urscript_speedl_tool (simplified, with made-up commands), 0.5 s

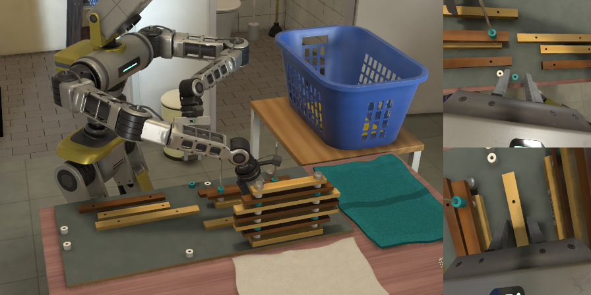R 133 1057 1562, 39 91 12, 30 0 -95, 40. L -81 994 1725, 3 85 -53, -100 0 -5, 31. Base. Camera 1112, 0 49 87, 100 -1 0

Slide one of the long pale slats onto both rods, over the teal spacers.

right: speedl(in_tool([-0.011, 0.002, 0.026, 0.00, 0.00, 0.00]), a=5)
right: rq_move(163)
left: speedl(in_tool([0.000, 0.000, 0.000, 0.00, 0.00, 0.00]), a=5)
left: rq_move(184)
set_base([0.000, 0.000, 0.000])
